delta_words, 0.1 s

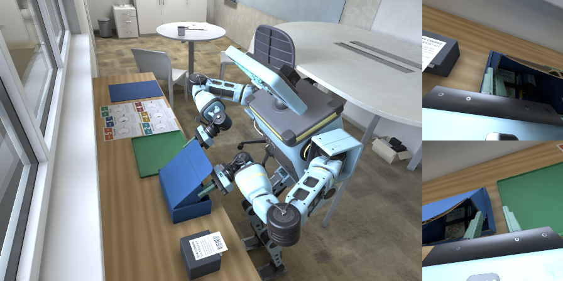R -73 755 953, -74 62 -27, -33 2 94, 44. L -4 774 709, -80 51 -32, -40 -5 92, 3. Base. Camera 899, 3 59 81, 100 -5 0

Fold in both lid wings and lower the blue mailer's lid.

R left 14 up 19 away 22 tipaway 3 tipright 6 close 1 L down 2 near 1 tipright 1 close 3 B500500500
